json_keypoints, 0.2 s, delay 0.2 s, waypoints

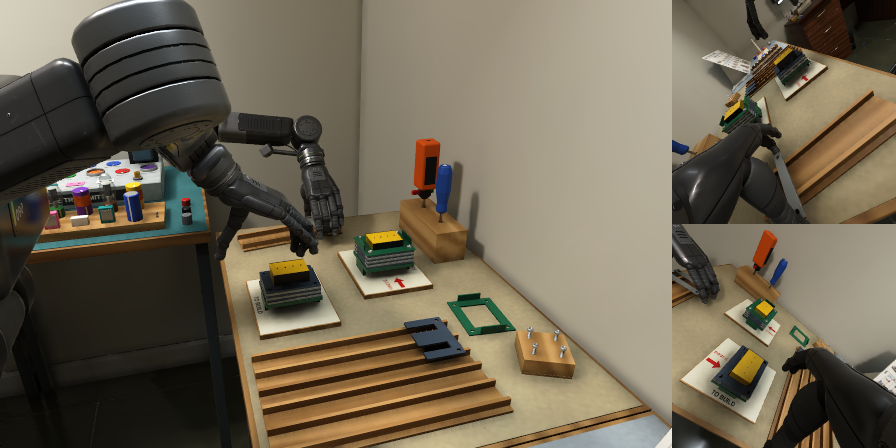R 420 -62 148, 0 -1 -100, 100 0 0, 96, tips 15 -25 117, 21 93 125, 4 99 125, -13 117 116, -28 114 95. L 583 267 22, 1 -8 -100, -2 100 -8, 96, tips 15 20 119, 21 -113 120, 4 -87 125, -13 -114 118, -28 -111 97. Base. Camera 321 -784 529, 26 87 -42, 96 -28 0
{"right": {"points": [419.9, -61.5, 268.0, 362.5, -62.1, 147.8, 478.5, -62.2, 148.3], "thumb": [15.3, -24.6, 116.9], "index": [21.1, 93.3, 125.4], "middle": [3.7, 98.8, 124.9], "ring": [-12.6, 116.9, 115.7], "little": [-28.4, 113.9, 95.2]}, "left": {"points": [581.4, 275.8, 141.6, 581.5, 324.4, 17.5, 583.7, 208.8, 26.5], "thumb": [15.1, 20.4, 118.6], "index": [21.4, -112.7, 119.9], "middle": [4.1, -87.2, 125.3], "ring": [-12.6, -113.7, 117.9], "little": [-28.2, -111.4, 97.1]}, "base": [0.0, 0.0, 0.000]}

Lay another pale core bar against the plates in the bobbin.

{"right": {"points": [419.6, -61.2, 267.5, 362.2, -61.7, 147.2, 478.2, -61.8, 147.8], "thumb": [15.4, -24.6, 116.9], "index": [21.6, 92.6, 125.3], "little": [-28.3, 114.1, 95.4]}, "left": {"points": [581.2, 275.9, 141.7, 581.1, 321.8, 17.8, 584.2, 211.7, 26.2], "thumb": [14.9, 19.4, 119.0], "middle": [3.1, -80.9, 124.4], "ring": [-12.6, -113.8, 117.9], "little": [-28.8, -112.3, 96.5]}, "base": [0.0, 0.2, 0.000]}
